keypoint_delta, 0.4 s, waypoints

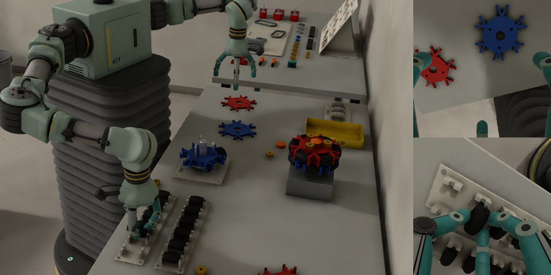R -147 787 916, 0 100 0, 24 0 97, 22, tips 0 -26 148, 13 8 148, -13 8 148. L 117 652 1571, 0 100 0, -2 0 -100, 139, tips 0 78 147, 67 -39 146, -67 -39 147. Base. Camera 1651, 1 50 87, 100 -2 0

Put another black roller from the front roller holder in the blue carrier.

R561436648498496488490502459t500515494i494492496m506492496 L500500500500500505500500496t500500500i499500500m500500500
